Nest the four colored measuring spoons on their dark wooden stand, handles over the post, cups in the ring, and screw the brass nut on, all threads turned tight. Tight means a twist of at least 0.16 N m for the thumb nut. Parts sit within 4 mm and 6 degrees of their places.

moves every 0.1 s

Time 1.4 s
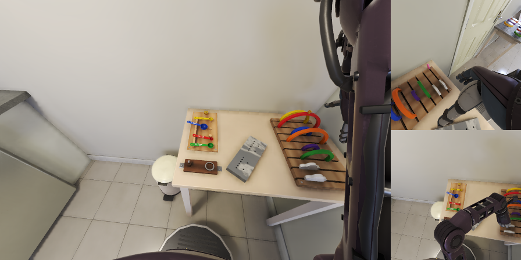C548 R597559314525589538526532409080t513490603i518589604m503590605r489590602l476588586e530492277 E509548

R499499499
R499498499
R499494500e500495500
R498488500e500488500
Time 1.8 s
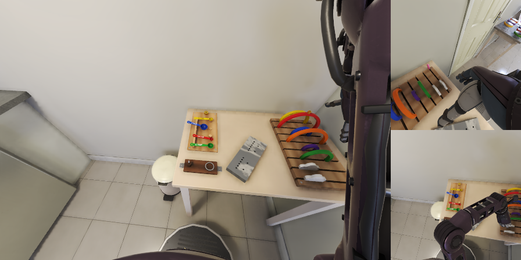C548 R597558314525589538526532409080t513490603i518589604m503590605r489590602l476588586e530492276 E509548

R498482499e500482501
R498478499e500478500
R499473499e500477499
R499472500e500477498
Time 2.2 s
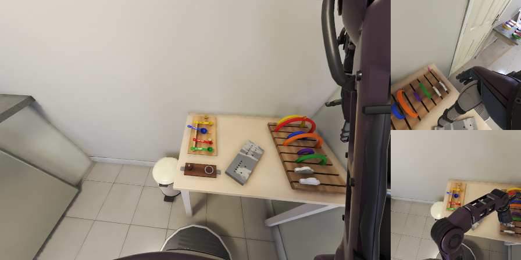C548 R597557314525589538526532409080t513490603i518589604m503590605r489590602l476588586e530492276 E509548

R499476500e500478499
R499478500e500478500
R499478499e499478500
R498477499e499478500
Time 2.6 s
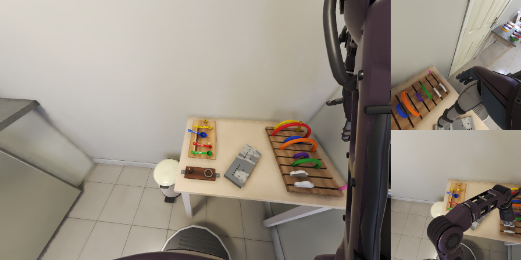C548 R597557314525589538526532409080t513490603i518589604m503590605r489590602l476588586e530492276 E509548

R498477499e499478500
R498478500e500478500
R499478500e500478500
R499477500e500478500
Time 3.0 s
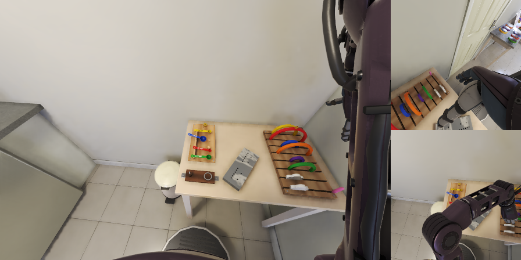C548 R597557314525589538526532409080t513490603i518589604m503590605r489590602l476588586e530492276 E509548

R499478499e500478500
R498479499e500478500
R498478499e500478500
R499476499e500478500
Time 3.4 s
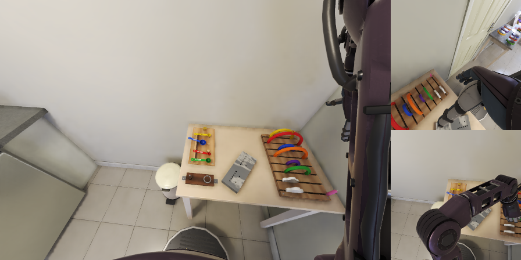C548 R597557314525589538526532409080t513490603i518589604m503590605r489590602l476588586e530492276 E509548

R499477499e500478500
R498478500e500478500
R498478500e500478500
R499480500e500479501
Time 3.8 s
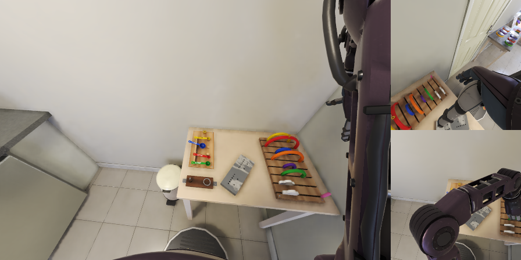C548 R597557314525589538526532409080t513490603i518589604m503590605r489590602l476588586e530492276 E509548

R499485499e500480502
R498491499e500487502
R498496499
hold
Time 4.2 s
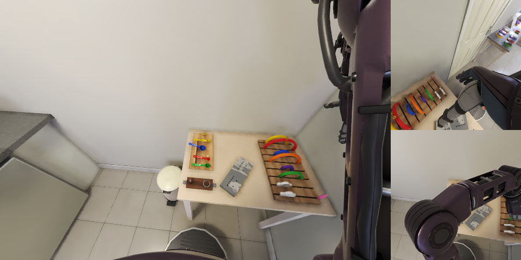C548 R597559314525589538526532409080t513490603i518589604m503590605r489590602l476588586e530492277 E509548

hold
hold
hold
B500501505
B501502516
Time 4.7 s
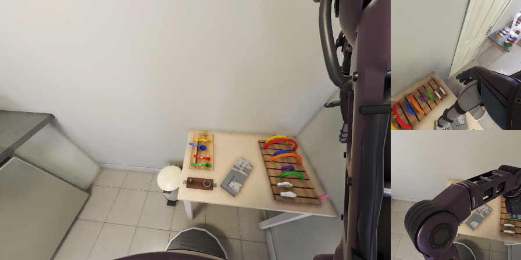C548 R597559314525589538526532409080t513490603i518589604m503590605r489590602l476588586e530492277 E509548

B503504531
B504506545
B505508556
B505509565
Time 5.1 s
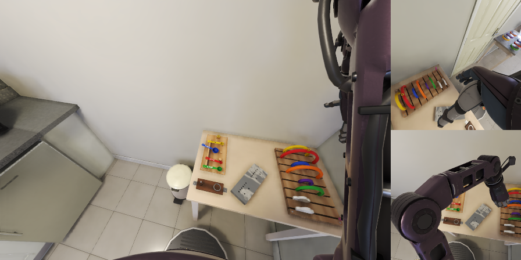C548 R597559314525589538526532409080t513490603i518589604m503590605r489590602l476588586e531492275 E509548

B506510571
B506510575
B506510577
B506510576
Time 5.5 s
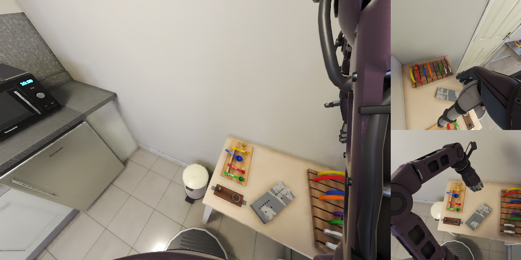C548 R597559314525589538526532409080t513490603i518589604m503590605r489590602l476588586e532492275 E509548

B506510572
B506509564
B505508555
B504506543
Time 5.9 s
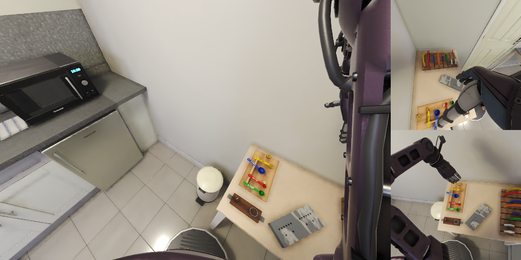C548 R597559314525589538526532409080t513490603i518589604m503590605r489590602l476588586e532492275 E509548

B502504531
B501502517
hold
hold
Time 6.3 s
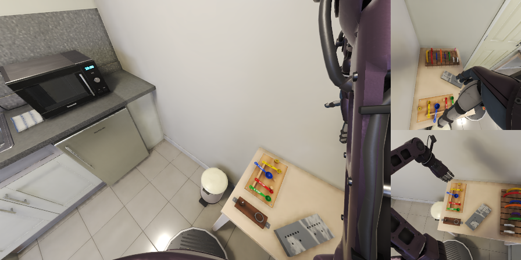C548 R597559314525589538526532409080t513490603i518589604m503590605r489590602l476588586e530492277 E509548

hold
hold
hold
E498501
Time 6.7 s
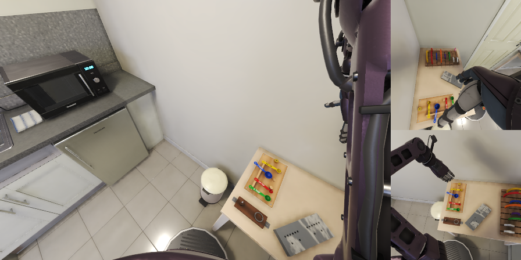C548 R597559314525589538526532409080t513490603i518589604m503590605r489590602l476588586e530492277 E509548

E482505
E453513
E418523
E388532
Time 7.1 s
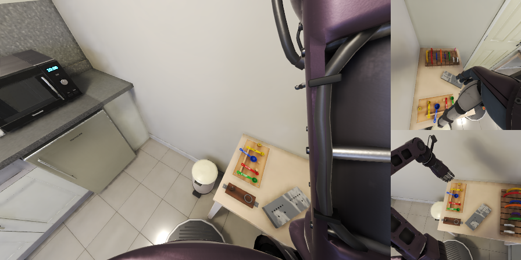C551 R577558333516589543544532416080t513490603i518589604m503590605r489590602l476588586e520491282 E497551

E371537
E369538
E385533
E414524
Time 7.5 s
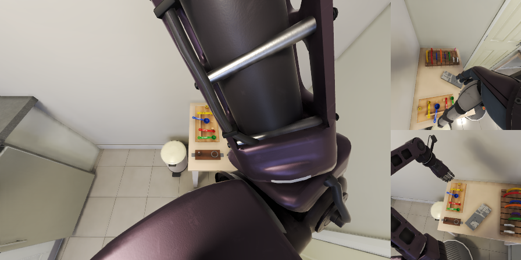C560 R516555359493589545580532450080t513490603i518589604m503590605r489590602l476588586e492488287 E467560

hold
hold
hold
hold
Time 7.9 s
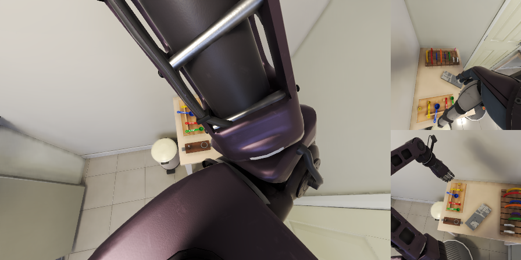C562 R501554361487589544586532460080t513490603i518589604m503590605r489590602l476588586e485487286 E460562

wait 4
Ri499500500m500489500r500496501
Ri497500500m500467492r500476499l501487505
Ri496500500m501452473r501449481l504461502
Ri496500500m502460461r502450459l506447481
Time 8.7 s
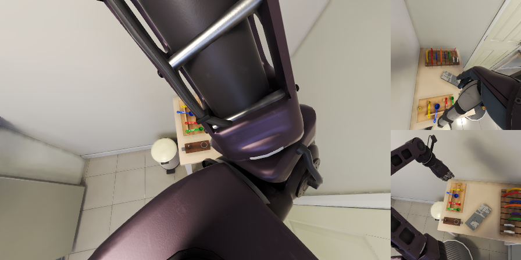C562 R501554361487589544586532460070t513490603i515589604m504557597r488563600l478572591e485487286 E460562

Rm502480466r503471456l505460461
Rr502493471l503483465
hold
Rl500501494
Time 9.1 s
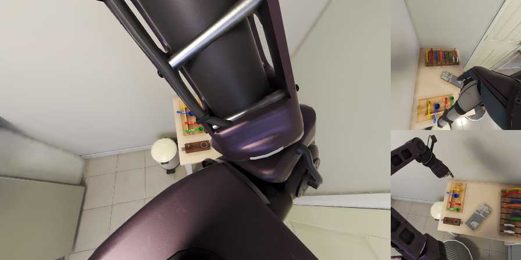C562 R501554361487589544586532460060t513490603i513588604m505537564r492534557l482532554e485487286 E460562

Rt500509501i500490501r500500499
Rt500511501i500488501
Rt500514501i500487501e505497501
R499498498t500512500i500491500l500500499
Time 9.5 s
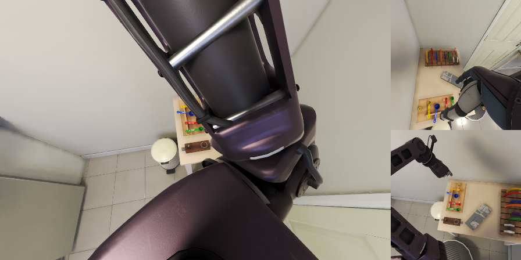C562 R501554361487589544586532460043t513500605i513576606m505537563r492534556l482533551e486487286 E460562

Rt500509500i500492500m500500499
Rt500502500i500500499
Rt500511499i500491499
Rt501527495i502475495m500500497r500500498l501500498
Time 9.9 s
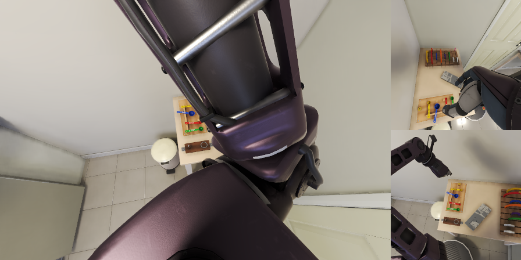C562 R501554361487589544586532460032t513509605i513569605m506537562r492534556l482533550e486486286 E460562

R500500499t500502500i500496500m499500500r499500500l501500500
Rt500492501i500509501m500500501
Rr500500501l500500501
Rm500500501
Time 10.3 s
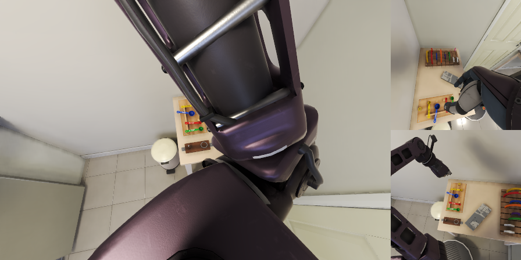C562 R501554361487589544586532460027t513512605i513568605m505537562r491534555l482533550e486486286 E460562

hold
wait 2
R499499498
R499499497
hold
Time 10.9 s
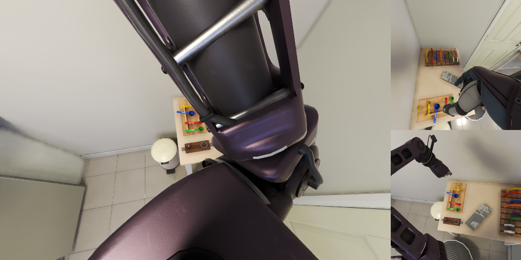C562 R501554361487589544586532460031t513509605i513570605m505537562r492534555l482533550e486486286 E460562

R499499497
hold
hold
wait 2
R501501499500501499500
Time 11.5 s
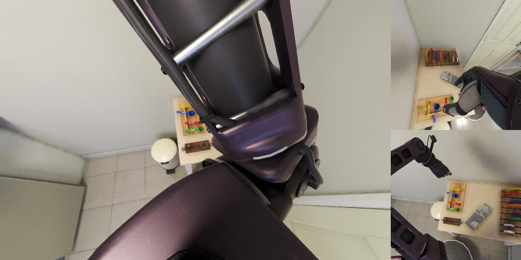C562 R501554360487589544586532460031t513509605i513570605m505537562r492534555l482533550e486486286 E460562

R504503500
R507505501499502498500e495506506
R511508502498503497500e493509509
R513510502498504495500e491511511
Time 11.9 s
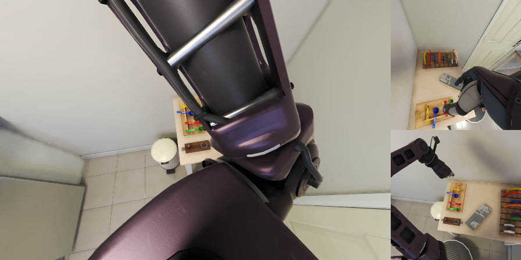C562 R505557362492590543585528456031t513509605i513570605m505537562r492534555l482533550e485488288 E460562

R516512502498505494500e490513512
R519512503498505493500e489516514
R521513503497506493500e488519516
R524514502497506492500e487522517
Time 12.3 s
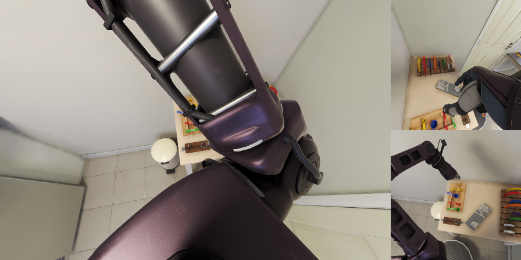C562 R513562363503592539584519449031t513509605i513570605m505537562r492534555l482533550e481494294 E460562

R527514502497507490500e485526518
R529513502498507489500e485529518
R530512501498507487500e485532518
R531511500498507486500e485536518
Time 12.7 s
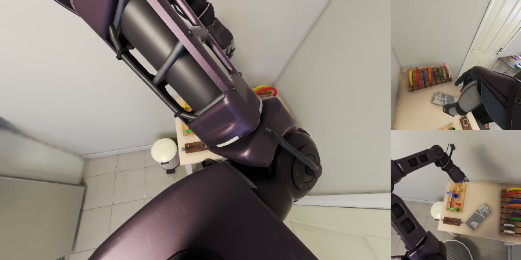C562 R526568364522591535580504441031t513509605i513570605m505537562r492534555l482533550e475506301 E460562

R531508500498506485500e486540518
R531505500498505484500e486544516
R530503500499504483500e487549515
R527500500499504482500e488551511
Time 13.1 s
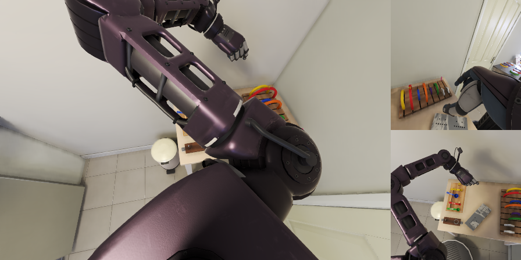C562 R539570365543585531575485436031t513509605i513570605m505537562r492534555l482533550e469523307 E460562

R524497500499502480500e491554510
R520494501499501479500e494557508
R514493503499499479500e495559503
R507492504499497478500e499562500
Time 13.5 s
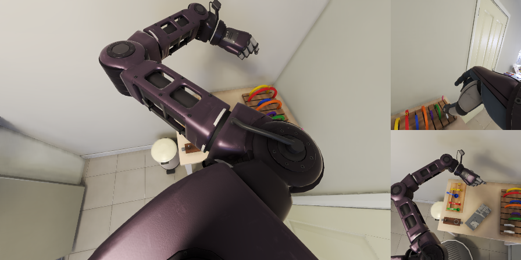C562 R547567366565570529567464436031t513509605i513570605m505537562r492534555l482533550e467545310 E460562

R501491505499494477500e500563493
R499483505498492473500e505564491
R499461504495490462500e512565491
R497432500489492447500e521565493
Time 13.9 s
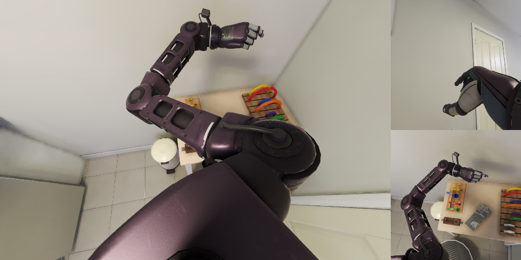C562 R548558369583544534556439443031t513509605i513570605m505537562r492534555l482533550e469570307 E460562

R488419491481501437500e532565495
R476432480476515435500e543566496
R464456475477528437500e553565494
R450476474483535438500e561562490
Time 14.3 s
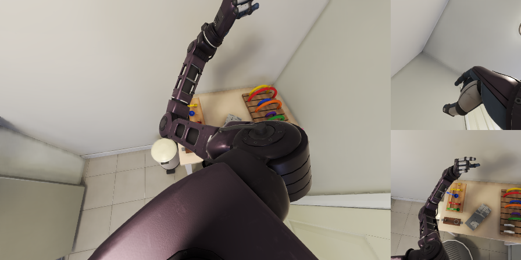C562 R536529361592463513468410472031t513509605i513570605m505537562r492534555l482533550e483595305 E460562

R436493476489535438500e566555486
R423513478494533437500e571548481
R419535480498527438500e574540476
R437553490493507448500e571532471
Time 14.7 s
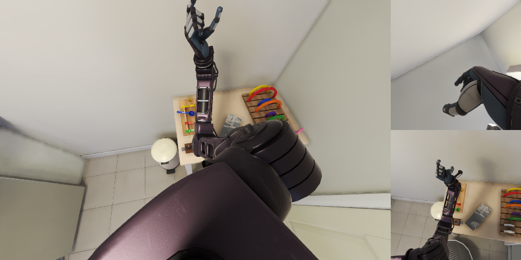C562 R504535353535407491406465504031t513509605i513570605m505537562r492534555l482533550e509615297 E460562

R478556510475480474500e558523469
R518548529458461505500
R538541538451454526500
R541542537453453537500
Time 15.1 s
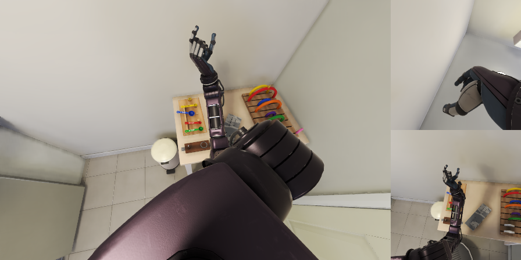C562 R510555366528423557416451475031t513509605i513570605m505537562r492534555l482533550e526622285 E460562

R538546533456454543500
R533551527459456547500
R528554520463458550500e504504478
R523554514467461552500
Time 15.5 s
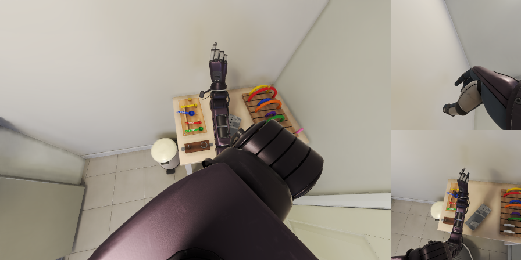C562 R522578378509482598482403484031t513509605i513570605m505537562r492534555l482533550e531624276 E460562

R518553508470464554500
R514551503472468554500
R510548499474471553500
R504545497474474551500
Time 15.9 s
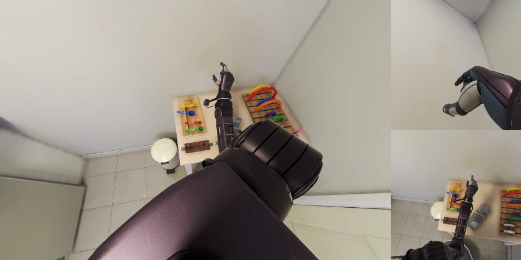C562 R526600379465511593550418529031t513509605i513570605m505537562r492534555l482533550e535625268 E460562

R495545496473475548500
R481545497471475540500
R468543499470475524500e517497502
R460541500472475507500e522496511
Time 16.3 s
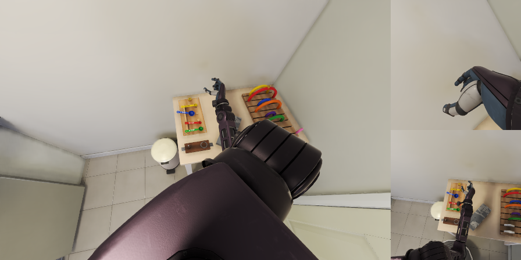C562 R516618378429520567560468573031t513509605i513570605m505537562r492534555l482533550e539625265 E460562

R459541498476476493500
R463539494480477486500
R470538490483479482500
R478536488484481481500
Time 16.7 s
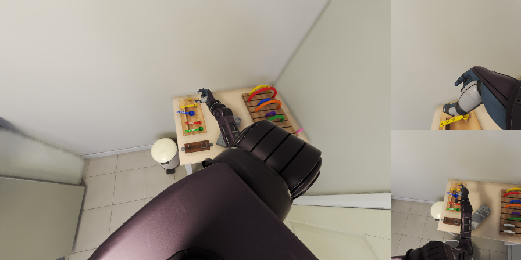C562 R502635374420549534530483594031t513509605i513570605m505537562r492534555l482533550e548622272 E460562

R485533487486484482500
R491529487488486484500
R496525487490488487500
R499520488491491489500
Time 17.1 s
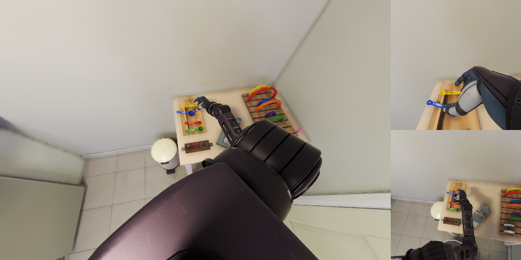C562 R500647368428568510509495599031t513509605i513570605m505537562r492534555l482533550e554620277 E460562

R500516490493493491500e511494509
R500511493495495493500e509495508
R500506496497497496500
hold
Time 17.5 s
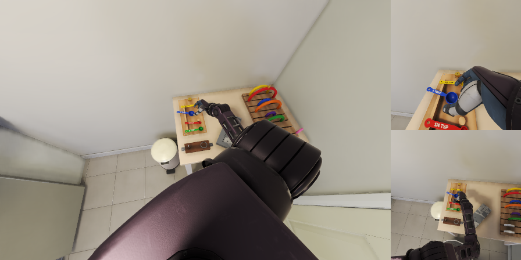C562 R500652365433574501503501600031t513509605i513570605m505537562r492534555l482533550e557618280 E460562

R499500499
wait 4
R499500500
R499500501
hold
hold
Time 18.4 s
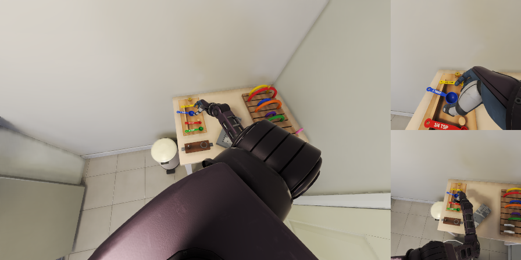C562 R500652366433574501503501600031t513509605i513570605m505537562r492534555l482533550e557618280 E460562

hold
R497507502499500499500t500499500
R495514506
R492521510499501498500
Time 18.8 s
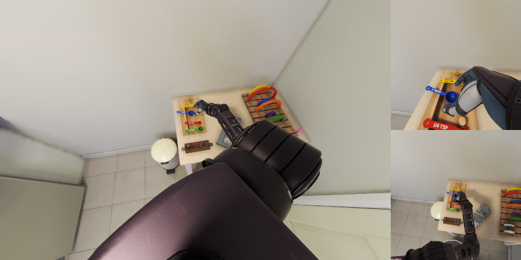C562 R499655367434575501503502600032t513509605i513570605m505537562r492534555l482533550e555618282 E460562

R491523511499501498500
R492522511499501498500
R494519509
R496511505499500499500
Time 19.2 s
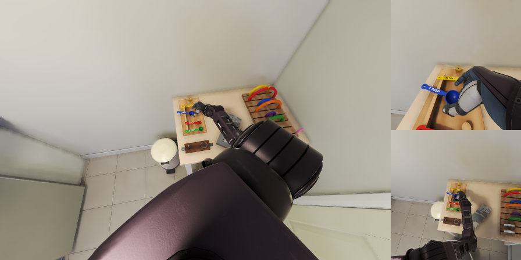C562 R496663371435576500505503600032t513509605i513570605m505537562r492534555l482533550e550619287 E460562

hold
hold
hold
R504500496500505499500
